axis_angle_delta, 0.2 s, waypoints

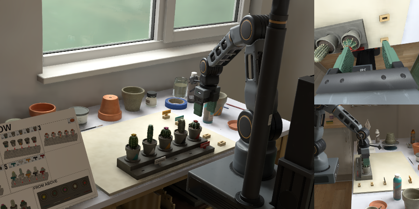R 407 -111 160, 5 0 -100, 1 -100 0, 65. Base. Camera -789 1238 846, 69 -63 -35, -65 -75 7

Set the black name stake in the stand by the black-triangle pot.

position: 4.2 -2.7 -1.0; rotation: -0.01 1.00 0.05 0.6
base: 0.0 0.0 0.0
